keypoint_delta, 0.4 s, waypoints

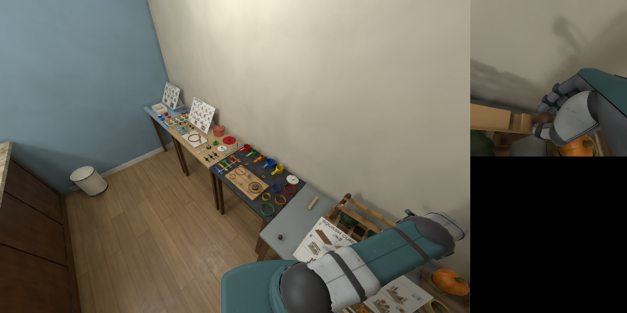R 885 801 307, -1 100 4, 96 0 27, 18, tips 15 29 125, 24 60 125, 6 64 126. Base. Camera 1033, 0 68 73, 100 0 0

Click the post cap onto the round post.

R500495500515500504485500496t501509498i499495499m500493498 B500500500
